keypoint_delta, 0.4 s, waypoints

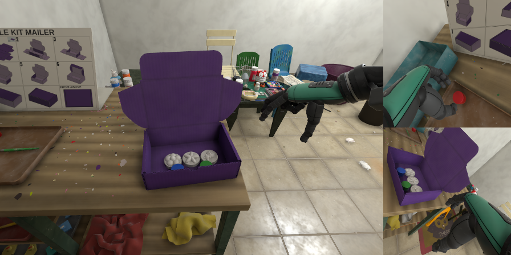R 229 276 341, -12 99 8, -75 -14 65, 88, tips 15 -5 124, 24 98 126, 6 98 125, -10 40 66, -22 39 60. L -636 327 430, 0 100 0, 89 0 -46, 44, tips 15 -17 124, 24 -76 125, 6 -76 125, -10 -40 66, -22 -39 60. Base. Head -2 26. Camera 1204, 0 64 77, 100 -1 0

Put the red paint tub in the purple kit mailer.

R500500501497500502503502496t500500500i500500500m500500500r500500500l501500500 L499521501503499498495499503t500501500i500499500m500499500r500500500l500500500 B500500500
